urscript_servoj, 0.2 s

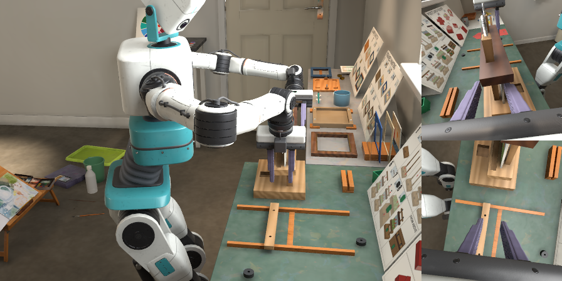R joints 104 72 -109 126 -85 70 -21, 373 -244 145, 7 23 -97, 96 -29 0, 40. L joints 70 39 -77 73 135 -73 95, 489 58 168, -24 -83 -50, -96 27 0, 50. Torso joints 345. Base. Camera 62 -1485 796, 8 92 -38, 99 -11 -4
servoj([1.8238, 1.2579, -1.9020, 2.2061, -1.4803, 1.2251, -0.3662]) # right
rq_move(174) # right
servoj([1.2183, 0.6785, -1.3476, 1.2802, 2.3588, -1.2665, 1.6533]) # left
rq_move(155) # left
set_torso([0.345])
set_base([0.000, 0.000, 0.0000])

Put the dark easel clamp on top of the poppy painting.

servoj([1.7405, 1.3546, -1.9499, 2.2357, -1.5807, 1.1637, -0.4227]) # right
set_base([0.000, 0.000, -0.0001])
